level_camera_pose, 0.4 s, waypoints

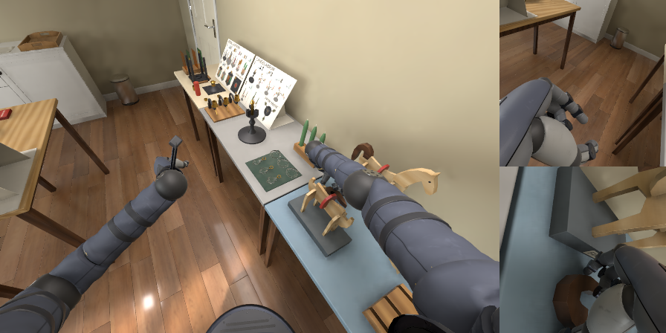R 350 673 460, -1 90 -43, 100 0 -2, 52, tips 15 1 124, 15 93 126, 6 43 74, -10 40 66, -22 39 59. L -241 477 458, 23 63 75, 96 -1 -29, 13, tips 15 -27 124, 15 -66 125, 6 -44 74, -10 -41 66, -21 -39 59. Base. Camera 690, 0 74 67, 100 0 0
R588668365499590457600500498052t500500500i500500500m500500500r500500500l500500500 L440619364523563575596499471013t500500500i500500500m500500500r500500500l500500500 B500500500

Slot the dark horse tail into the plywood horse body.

R588668365499590457600500498027t500518499i501484500m500500497r500500497l501500498 L440619364523563574596499471013i500501500
